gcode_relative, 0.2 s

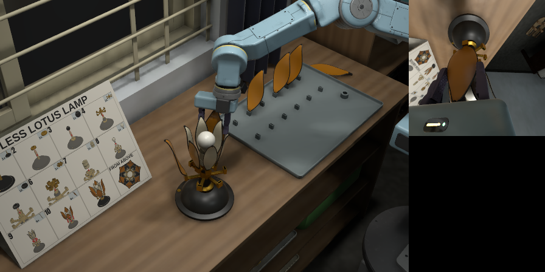R 480 574 198, -17 25 -95, -89 -46 4, 53. Base. Camera -189 1396 1139, 49 -55 -67, -73 -68 2

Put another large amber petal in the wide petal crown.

G91 G1 X-0.7 Y-0.7 Z-0.1 A0.0 B0.0 C0.0 S63.6
